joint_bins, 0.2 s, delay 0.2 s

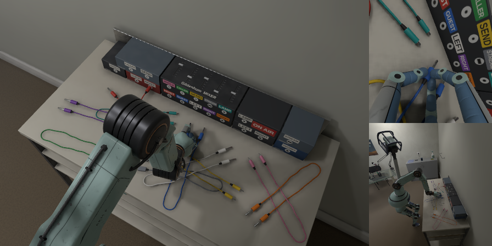R joints 5 49 115 -19 -49 64, 581 5 20, 80 17 -57, 46 -79 41, 8, tips 0 -14 146, 7 4 144, -11 9 147. Torso joints 235. Base. Camera 70 -257 1046, 45 24 -86, 50 -87 2

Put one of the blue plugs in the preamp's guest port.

128 121 134 127 129 129 0 128 128 128 128 128 129 127 128 128 128 128 128 128
